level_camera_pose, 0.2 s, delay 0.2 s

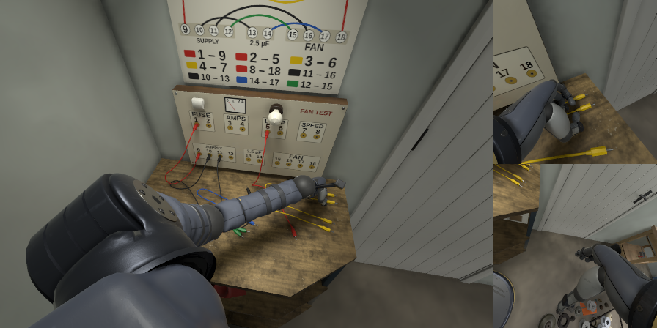R 361 569 -24, -7 99 -13, 68 14 72, 96, tips 15 -12 123, 21 106 124, 4 106 125, -13 107 122, -28 104 102. L 301 692 489, 46 88 -12, -26 0 -97, 7, tips 18 -31 106, 18 -62 108, 6 -43 74, -10 -40 66, -21 -39 60. Base. Head 49 46. Camera 728, 0 72 70, 100 0 0
R590642244493599487568514572096t500500500i500500500m500500500r500500500l500500500 L575673372546588488474500403007t500500500i500500500m500500500r500500500l500500500 B500500500 E500500

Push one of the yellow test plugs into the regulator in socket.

L581681374549587503474518405007i499500500r500500499 E499500
